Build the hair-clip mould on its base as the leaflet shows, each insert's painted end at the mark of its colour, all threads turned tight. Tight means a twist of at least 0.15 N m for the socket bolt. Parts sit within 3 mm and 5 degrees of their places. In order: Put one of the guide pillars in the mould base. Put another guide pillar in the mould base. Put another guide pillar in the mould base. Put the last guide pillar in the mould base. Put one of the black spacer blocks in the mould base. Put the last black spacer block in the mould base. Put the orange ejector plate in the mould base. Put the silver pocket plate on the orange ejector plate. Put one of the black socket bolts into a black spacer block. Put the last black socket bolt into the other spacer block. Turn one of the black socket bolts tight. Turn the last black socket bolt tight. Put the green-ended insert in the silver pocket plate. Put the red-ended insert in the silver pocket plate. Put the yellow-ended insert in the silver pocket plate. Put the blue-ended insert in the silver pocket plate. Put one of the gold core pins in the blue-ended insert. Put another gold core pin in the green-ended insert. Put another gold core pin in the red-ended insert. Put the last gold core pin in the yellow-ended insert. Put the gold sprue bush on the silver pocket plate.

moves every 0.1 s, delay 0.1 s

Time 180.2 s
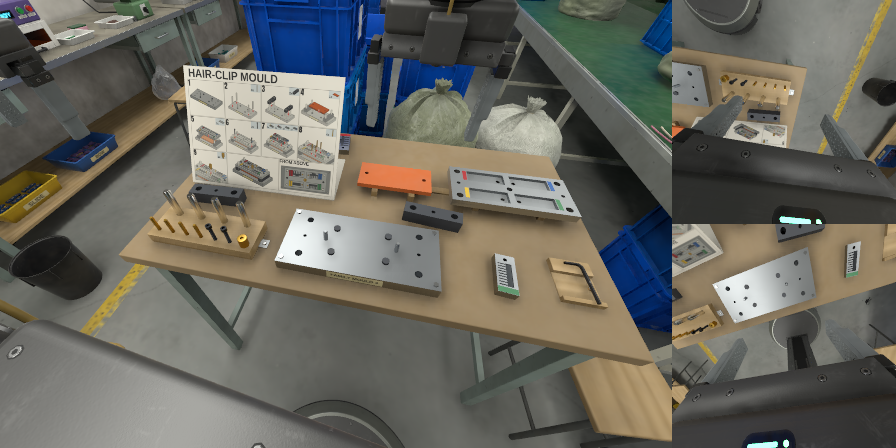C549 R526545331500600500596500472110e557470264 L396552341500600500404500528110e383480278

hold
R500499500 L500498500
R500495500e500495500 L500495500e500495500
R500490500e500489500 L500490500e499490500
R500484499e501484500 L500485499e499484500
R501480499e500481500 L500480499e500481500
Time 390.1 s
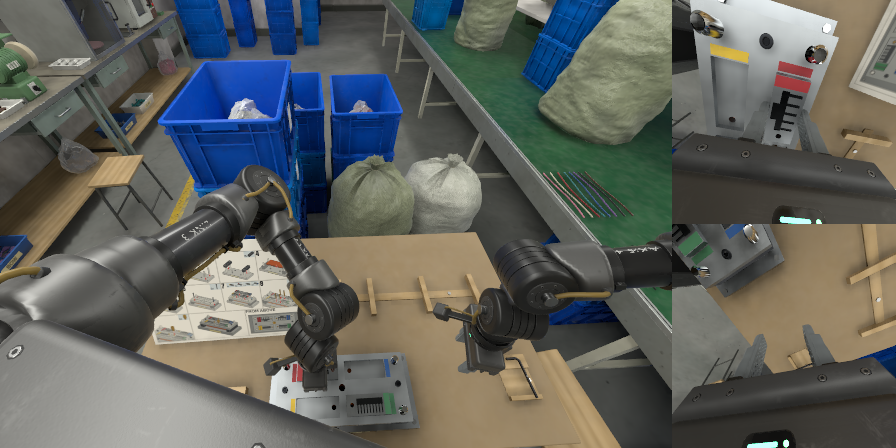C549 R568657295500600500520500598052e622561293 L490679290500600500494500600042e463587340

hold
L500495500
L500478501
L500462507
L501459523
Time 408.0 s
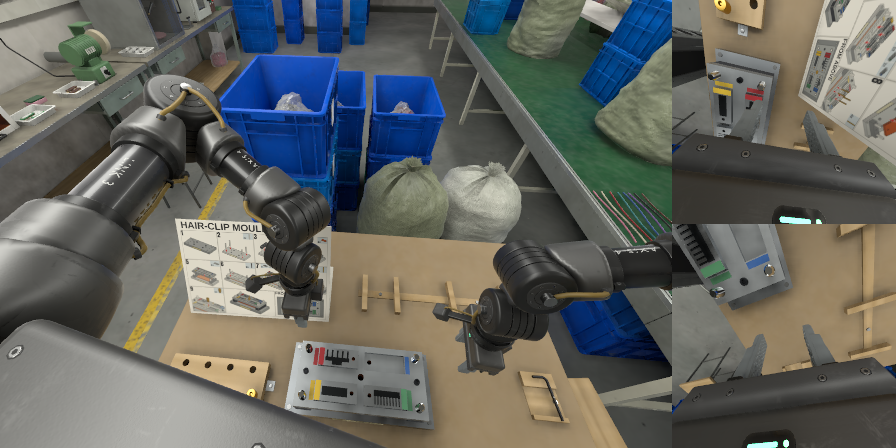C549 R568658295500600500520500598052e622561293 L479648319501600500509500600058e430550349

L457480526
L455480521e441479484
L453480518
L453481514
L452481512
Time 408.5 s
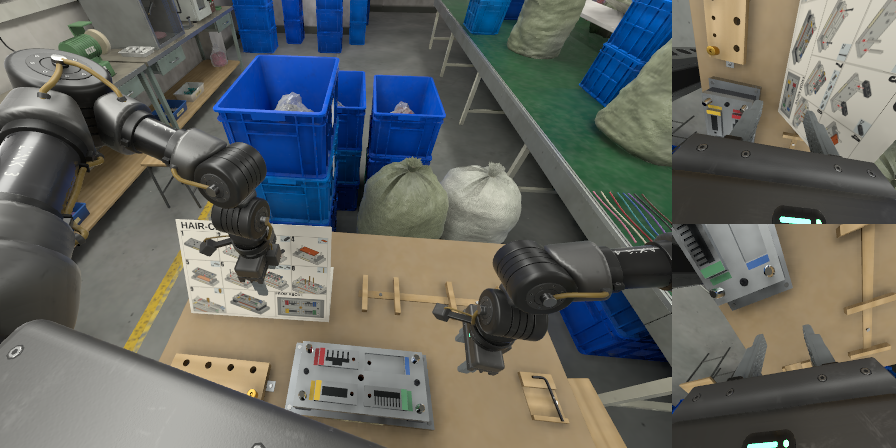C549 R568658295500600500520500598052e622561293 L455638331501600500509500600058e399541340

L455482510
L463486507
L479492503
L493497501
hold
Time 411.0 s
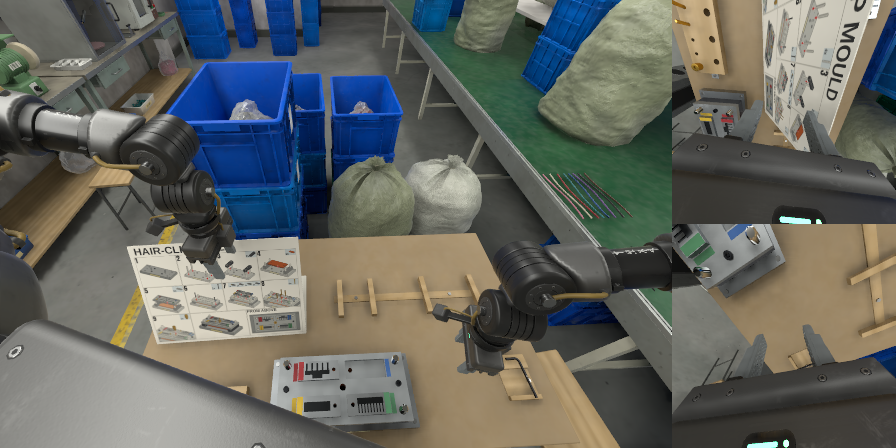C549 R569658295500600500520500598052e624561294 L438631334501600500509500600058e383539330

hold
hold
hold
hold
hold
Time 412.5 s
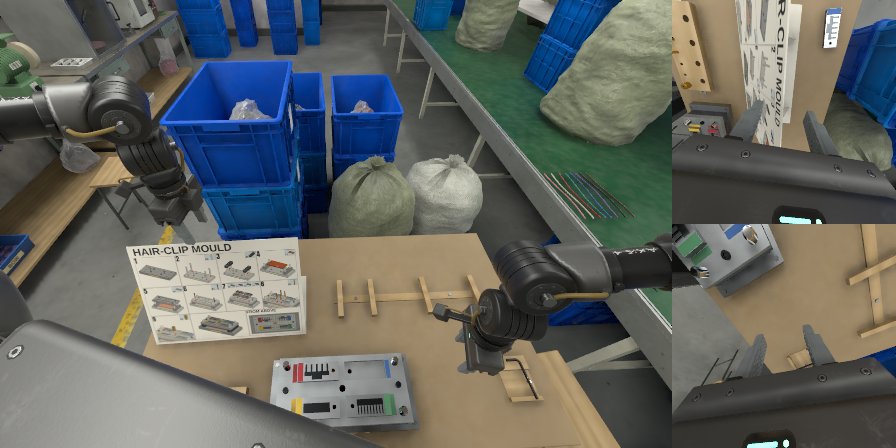C549 R568658295500600500520500598052e622561293 L417624352501600500509500600058e370540318

L497501501
L487502511500497500500e500498499
L476504522500494500500
L466507530500492500500
L461510533500491501500
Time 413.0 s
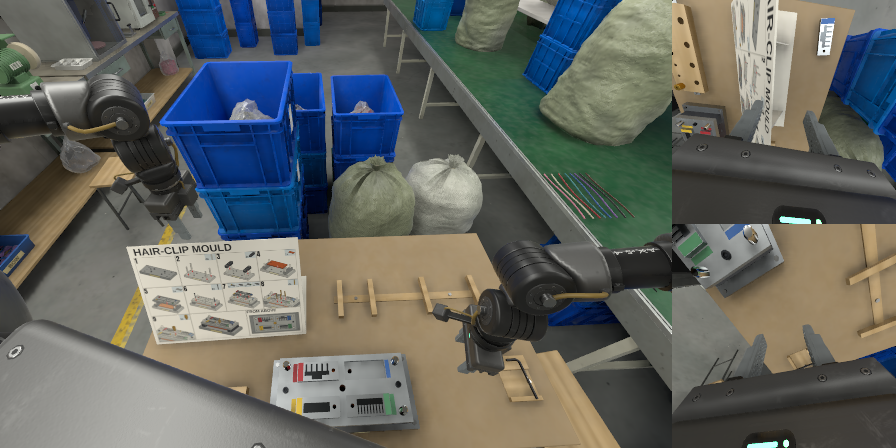C549 R568658295500600500520500598052e622561293 L409626360501600500502500600058e369540318

L460513534500490501500
L462517533501491500500
L467527529501492500500
L473537524501493501500e511514513
L478544520501494501500
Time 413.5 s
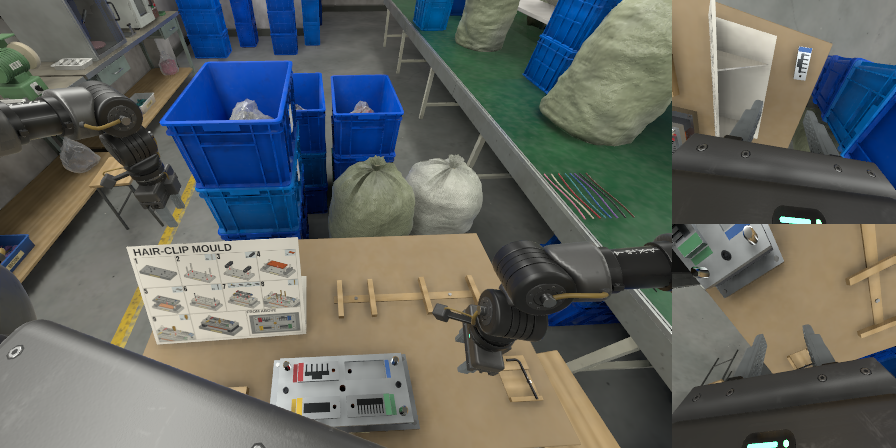C549 R569658295500600500520500598052e622561293 L391638375500600499487501599058e373546322

L481547517501496500500
L485550513500497500500
L488552510500497500500
L491553508
L493554506501498500500
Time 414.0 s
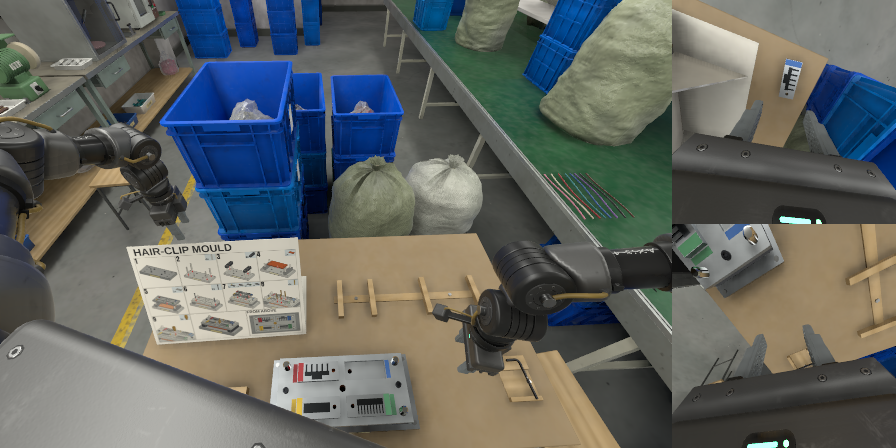C549 R569658295500600500520500598052e622561293 L383664382501600499481501598058e382561330

L496553504
L498552503
L499544502
L500534500
L501518500
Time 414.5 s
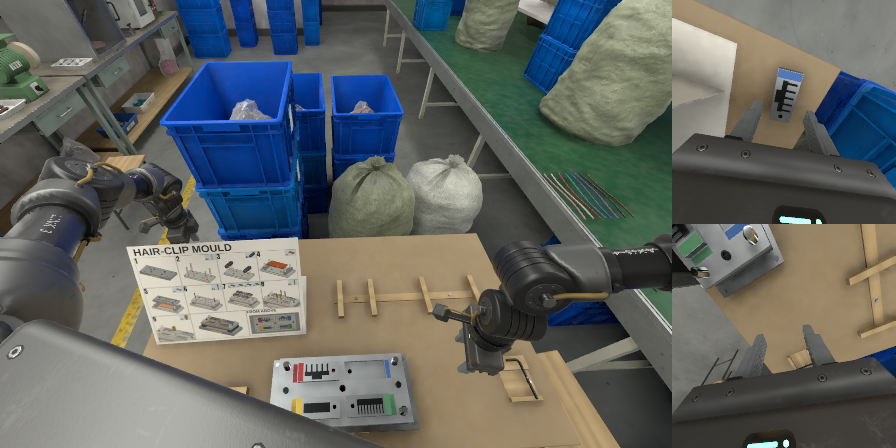C549 R569658295500600500520500598052e622561293 L381687383501600500480501598058e394580333

L501507499
hold
hold
hold
hold
L501500501
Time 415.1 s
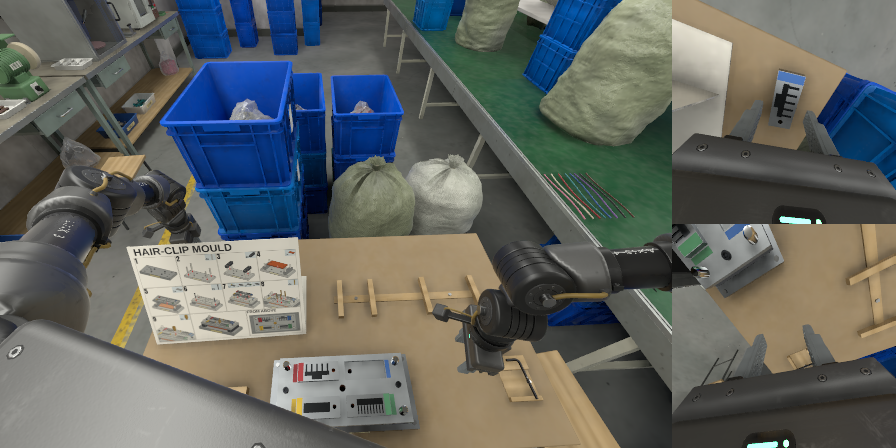C549 R569658295500600500520500598052e622561293 L381689383501600500480500598058e395582333

hold
hold
hold
L501510500500499500500
L501521501
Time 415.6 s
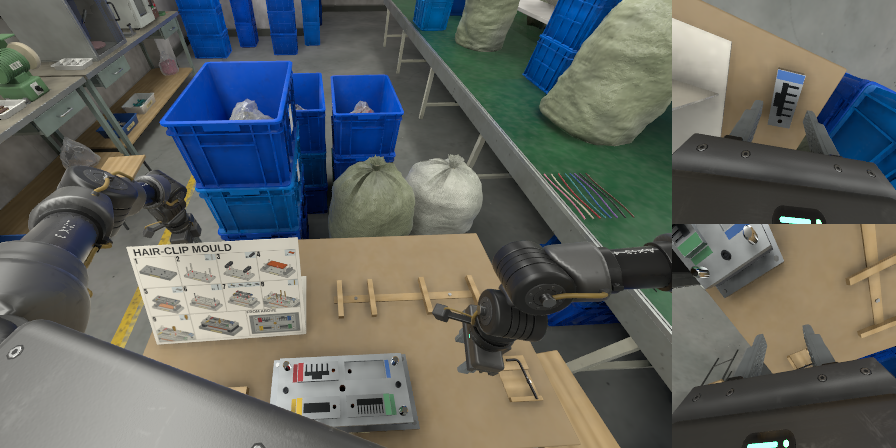C549 R568658295500600500520500598052e622561293 L381689384501600500480500598058e397584334

L501525500
L500520501
L499511500
hold
hold
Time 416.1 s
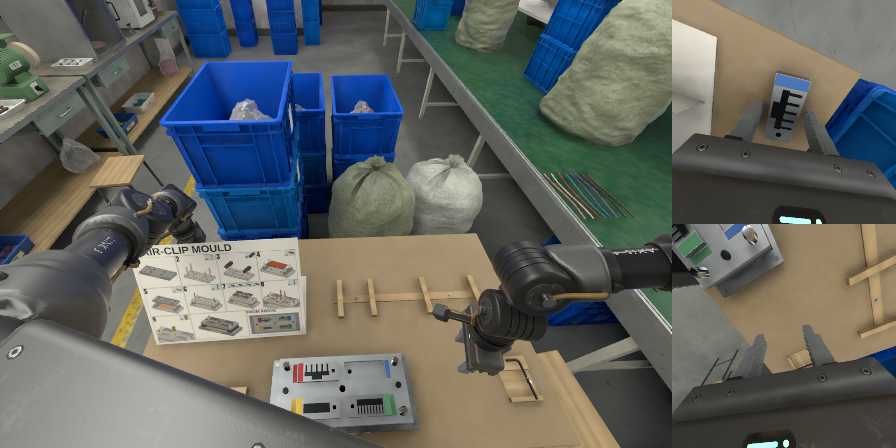C549 R568658295500600500520500598052e622561293 L382699384501600500479500598058e406595332

L500500500
hold
hold
L500500500500500501460
L500500500500500501460
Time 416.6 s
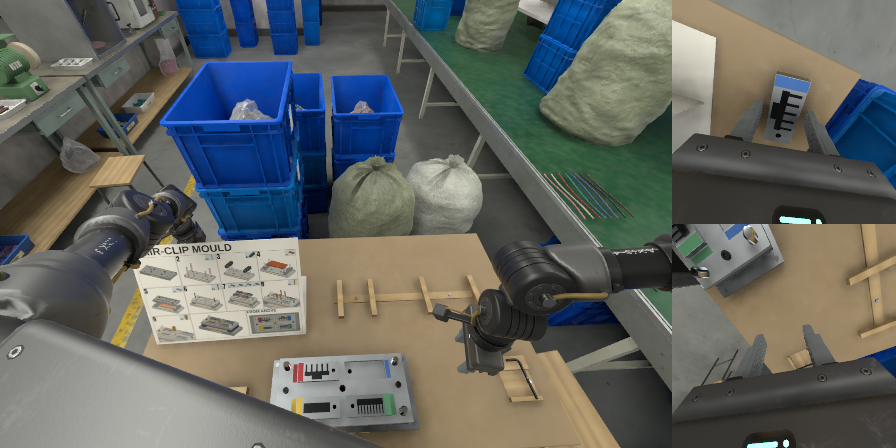C549 R568658295500600500520500598052e622561293 L382699384500600500479500598058e406595333

L500499500500500500460
L500499499500500500460
L500500500500500500490
L500499500500500500490
L500499500500500500490
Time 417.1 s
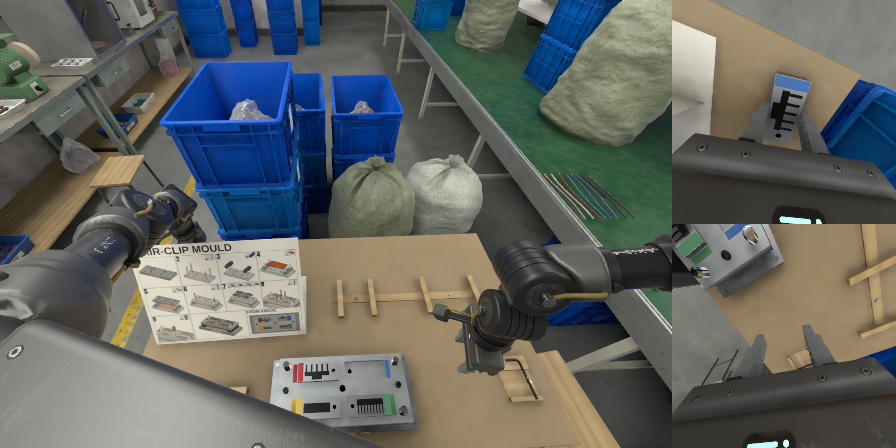C549 R568658295500600500520500598052e622561293 L382699384500600500479500598040e406595333

hold
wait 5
L500499499
hold
hold
hold
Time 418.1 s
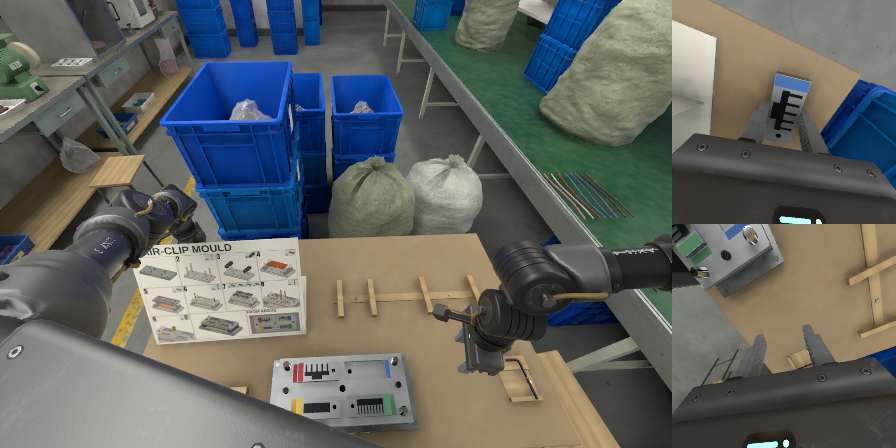C549 R569658295500600500520500598052e622561293 L382699384500600500479500598040e406595333

R512499495 L500494499
R525499491 L500488500
R536499487 L500472500
R540499486 L502458499
R538499486 L504444499501501500500
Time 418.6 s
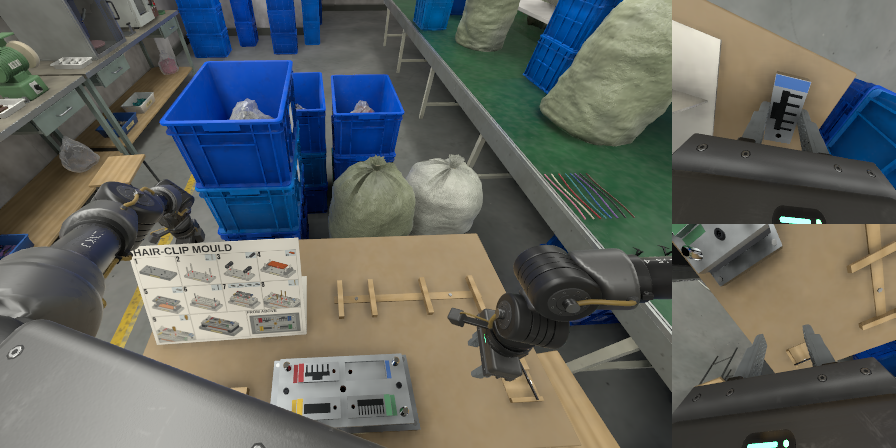C550 R579658291500600500520500598052e635560282 L382692383499600500479500598040e396583333

R532499488 L509441498500504499500e465447496
R519499493 L515442498500508499500e473452496
L522446498500511500500e481458496
L527447497500514500500e485461495
L529449496499515500500
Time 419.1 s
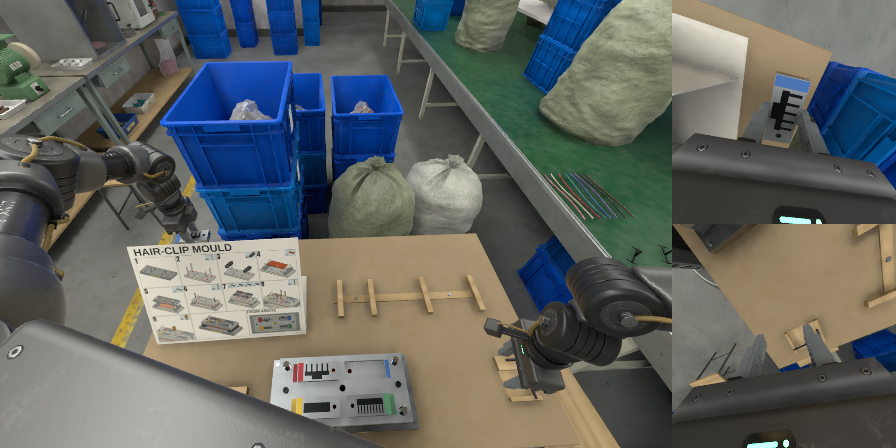C549 R590658288500600500520500598052e642560274 L389665383499600501491499600040e383560330

L531449493499516500500
L535451491500518499500
L537454489500520499500
L539456488500522500500
L541460487500524500500
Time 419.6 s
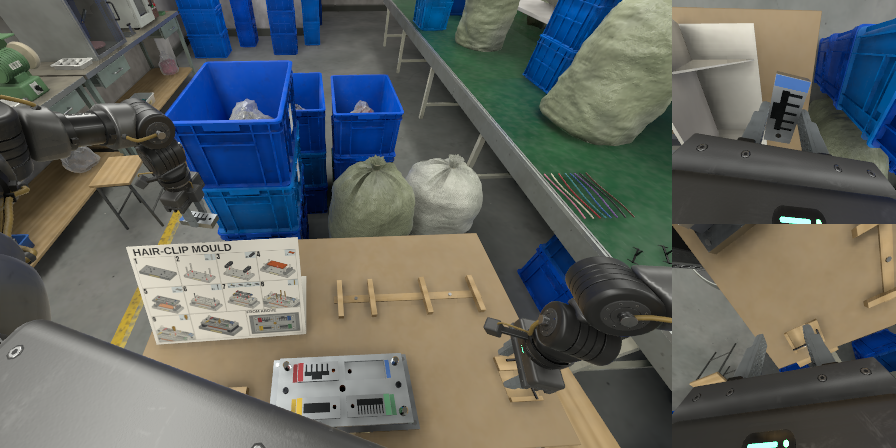C549 R590658288500600500520500598052e641559274 L405640379500600500523500597040e380546329

L543464484499526500500e509477504
L547474479499528500500e513482507
L551485475499531500500e515487509
L551494472500533500500e518492511
L551497470500533499500e520493512
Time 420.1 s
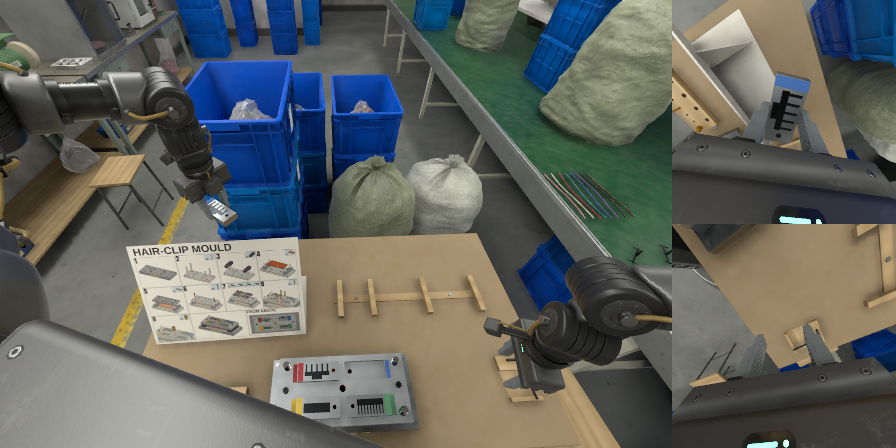C549 R590657288500600500520500598052e641559274 L429627369499600500567500574040e387538332

L550498469499533499500e525494514
L549498467499534500500e527494515
L548499465500534500500e530494515
L547499464500533500500e533494515
L546498462499533500500e538496516
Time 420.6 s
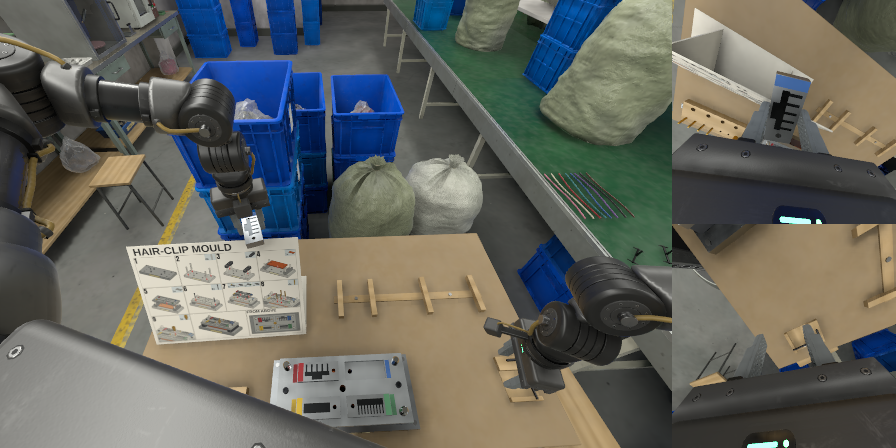C549 R590657288500600500520500598052e641559274 L454627353500600501597500523040e401535340

L545499463499533500500e543495515
L543504462500532499500e545500514
R500500499 L542511462500532499500e549505513
L539517463499530500500e552512512
L537523463499529500500e554518510
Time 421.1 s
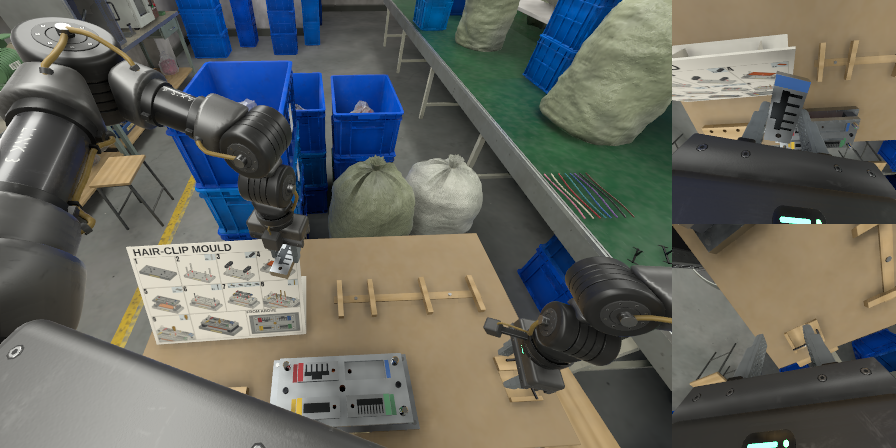C549 R590658288500600500520500598052e641559274 L476631334500600501594500466040e426537347

L536526463500529500500e557522507
L535526464500528500500e557525503
L534526464500528500500e556526499
L534526464500528499500e556525494
L535526463500529500500e558524490
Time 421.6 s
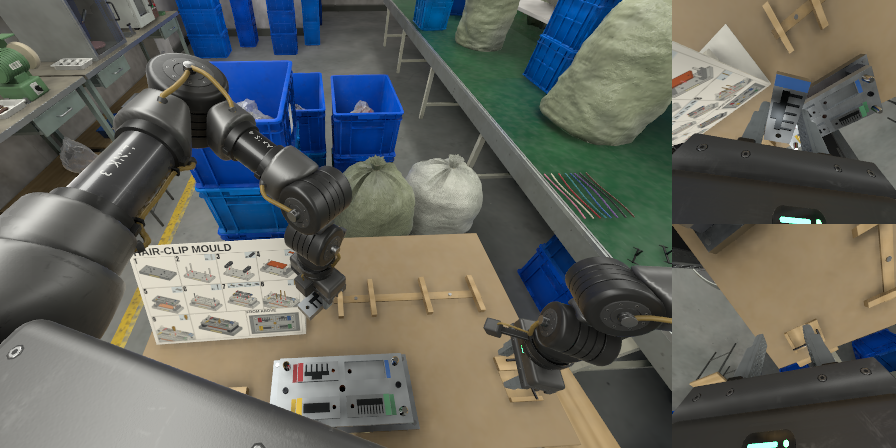C549 R590658288500600500520500598052e641559274 L495645315500600500565500424040e455550348

L535525463500528500500e555527486
L535526463500528500500e553527482
L534527465500527500500e549527479
L529533469500524500500e541530478
L523538474500520499500e530534479
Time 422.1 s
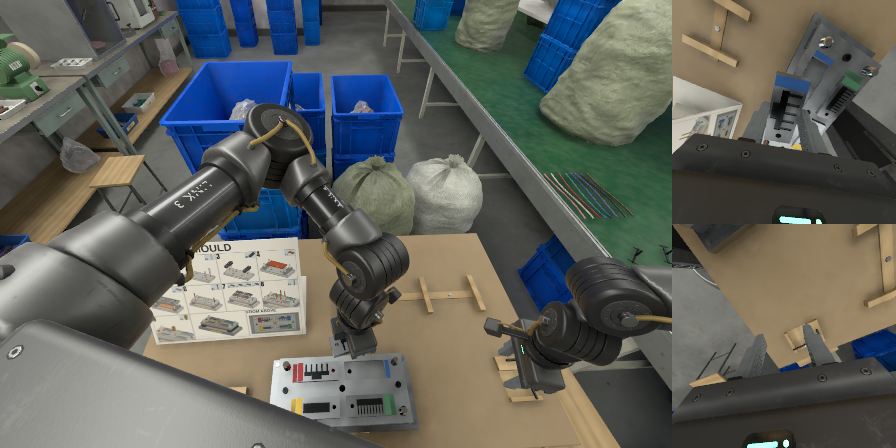C549 R590657288500600500520500598052e641559274 L513660297499600500520500402040e482565339

L514537485500512499500e515532485
L505531494e504526491
L500518500e498515497
Le498504500
hold
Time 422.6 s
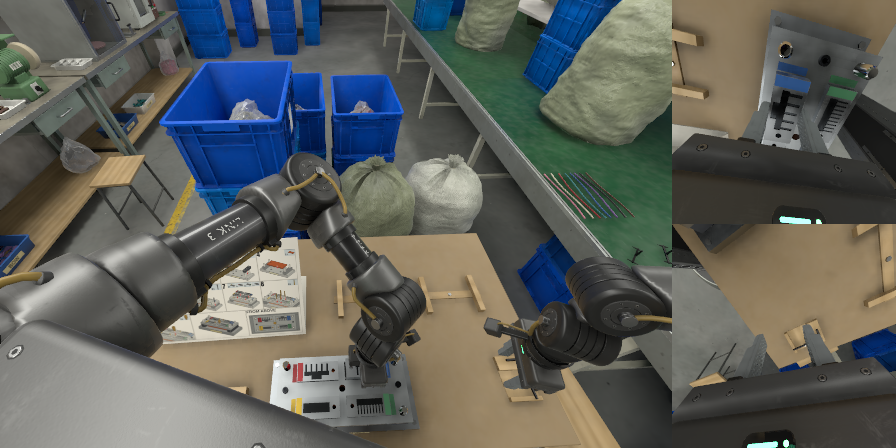C549 R590657288500600500520500598052e641559274 L518675292500600500505500400040e486577334

hold
hold
L498499499
L498500499
L498502500
